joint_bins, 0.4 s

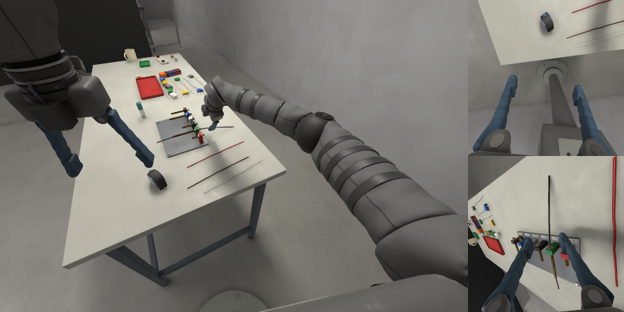R joints 80 9 -80 55 -141 71 -77, 799 -17 955, 56 16 -82, -78 -23 -58, 57. L joints 113 49 -80 123 -109 130 -148, 372 186 1165, 0 0 -100, 0 -100 0, 124. Camera 100 -14 1428, 69 -12 -72, -17 -99 0

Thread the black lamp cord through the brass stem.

135 138 127 144 130 137 129 123 128 128 128 128 128 128 128 255
